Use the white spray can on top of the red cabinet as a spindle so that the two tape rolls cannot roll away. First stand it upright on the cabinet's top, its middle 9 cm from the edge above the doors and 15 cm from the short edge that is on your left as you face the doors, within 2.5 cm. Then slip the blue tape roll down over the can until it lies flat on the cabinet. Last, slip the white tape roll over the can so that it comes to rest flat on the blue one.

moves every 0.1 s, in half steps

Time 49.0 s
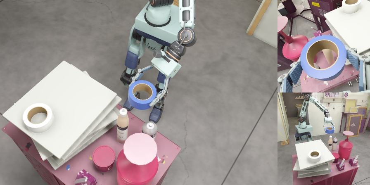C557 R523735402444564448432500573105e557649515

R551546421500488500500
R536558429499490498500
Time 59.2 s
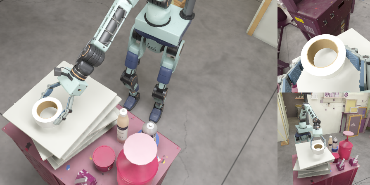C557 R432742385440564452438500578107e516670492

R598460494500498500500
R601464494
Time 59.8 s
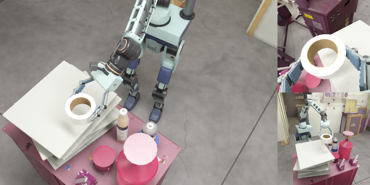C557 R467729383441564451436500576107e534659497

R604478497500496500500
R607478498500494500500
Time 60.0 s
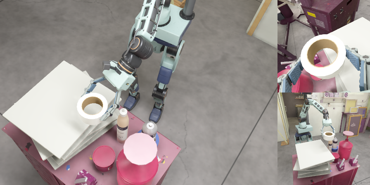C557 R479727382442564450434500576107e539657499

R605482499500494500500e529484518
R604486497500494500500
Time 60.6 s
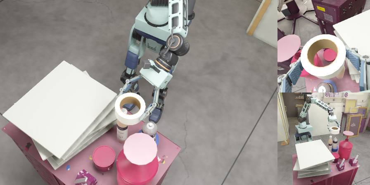C557 R513724382445564447430500571107e550654503

R592544508500498500500
R573564511500502500500
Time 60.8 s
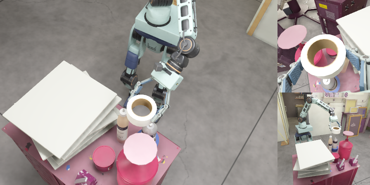C557 R523729383446564446429500571107e554655503

R556578512500504500500
R540584510
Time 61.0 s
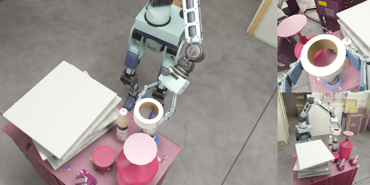C557 R529737384444564447431500572107e558657500

R529580509502502499500
R517564507
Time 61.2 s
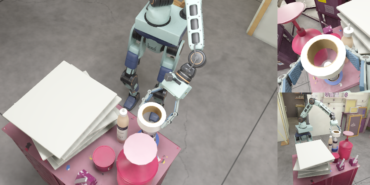C557 R532746385444564447431500573107e561659498

R507544502
R500524503
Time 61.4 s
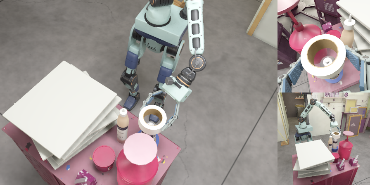C557 R533751385444564448431500573107e562661496

hold
hold
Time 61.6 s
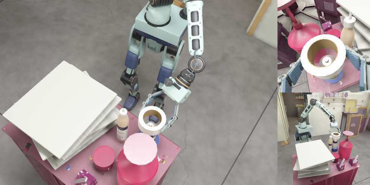C557 R533752385444565448431500573107e562661496

hold
R500512500
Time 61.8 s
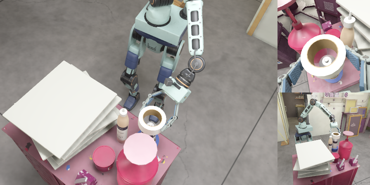C557 R533752385444565448431500573107e562661496

R500526500498502501500
R500536500
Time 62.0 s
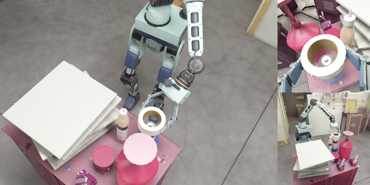C557 R533755385444564448432500573107e563662494

R502538499
R500538500
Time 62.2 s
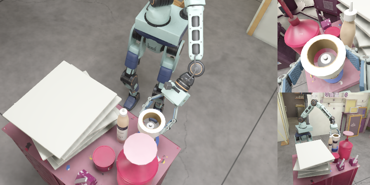C557 R533759385443564448432500573107e565664493

R498540501
R501546502
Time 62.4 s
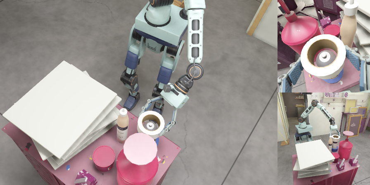C557 R533763385443564448432500573107e566666491

R501556502
R501568502
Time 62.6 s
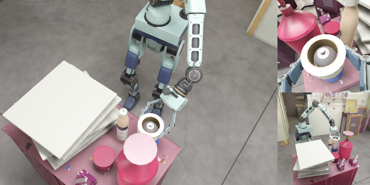C557 R533769385443564448432500573107e567669489

R500578500
R501582502e514544467
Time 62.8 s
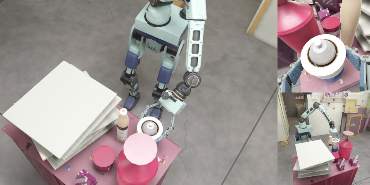C557 R533778385443564448432500573107e570674485

R501576502e512542471
R498562501e514538477
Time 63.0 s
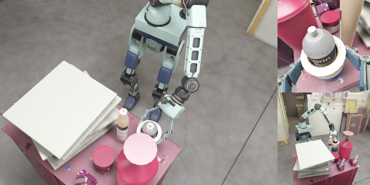C557 R533786385443564448432500574107e571678482

R501544502
R501530502
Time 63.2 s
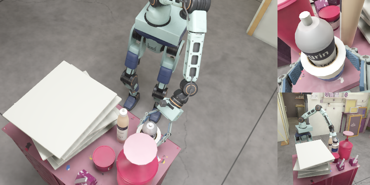C557 R533791385443564448432500573107e573682480

R501522502
R500510500502500499500
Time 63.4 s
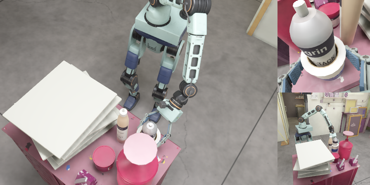C557 R533794385443563447432500573107e573683479

R500504503502500499500
hold
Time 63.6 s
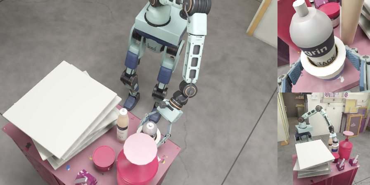C557 R533794385443564447432500573107e573683479

hold
R500506500502500499530
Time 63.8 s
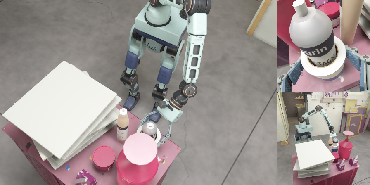C557 R533794385444564448432500573107e573683479

hold
hold
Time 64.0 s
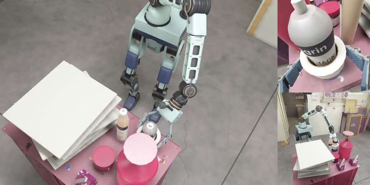C557 R533795385444564448432500573122e573684479

hold
hold
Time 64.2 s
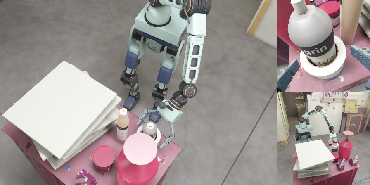C557 R533794385444564448432500573138e573684479

hold
R501498502
R507492508
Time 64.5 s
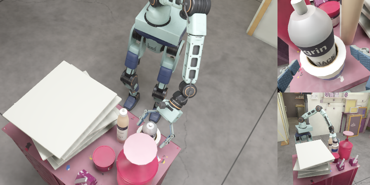C557 R533794385444564448432500573138e573683479

R515484514
R524470522
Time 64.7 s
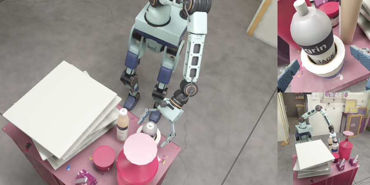C557 R535793386444564448432500573138e573682480

R533458529
R539446535
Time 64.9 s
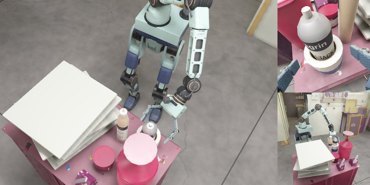C557 R538788390444564448432500573138e574677484

R538434538
R537426537
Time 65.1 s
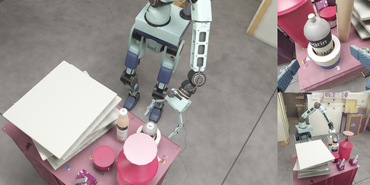C557 R543781394444564448432500573138e575672489

R536422535
R531430529
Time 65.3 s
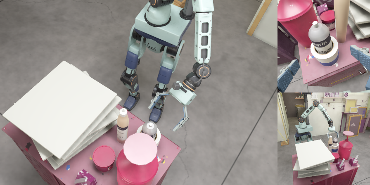C557 R546773398444564447432500573138e574666494

R527436525
R519450518
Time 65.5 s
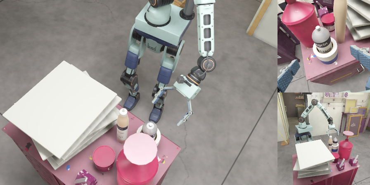C557 R549766400444564448432500573138e573662499

R515462511
R508480506
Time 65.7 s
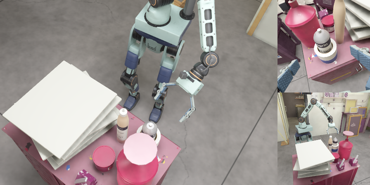C557 R551762402444565448432500573138e572659502

hold
hold
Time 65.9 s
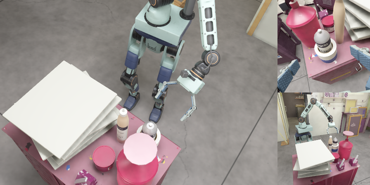C557 R552761402444565448432500573138e572659502

hold
hold
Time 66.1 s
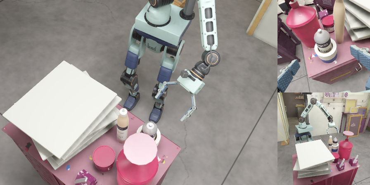C557 R552761402444565448432500573138e572659502

hold
hold
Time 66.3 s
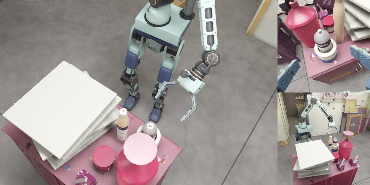C557 R552761402444564448432500573138e572659502

hold
hold
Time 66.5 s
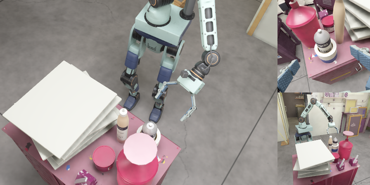C557 R551761402444564448432500573138e572659502

done
